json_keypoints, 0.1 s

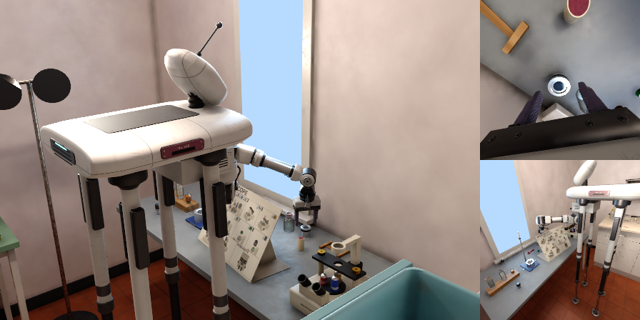R 743 70 70, 7 11 -99, -86 52 0, 70. Base. Camera -634 -1249 1026, 58 75 -33, 78 -62 -3
{"arm": {"points": [735.5, 56.5, 189.1, 781.8, 46.8, 70.1, 705.0, 93.2, 70.2]}, "base": [0.0, 0.0, 0.000]}

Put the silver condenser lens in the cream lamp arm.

{"arm": {"points": [736.6, 57.2, 171.1, 777.2, 51.2, 52.1, 712.3, 90.3, 52.1]}, "base": [0.1, 0.2, 0.000]}
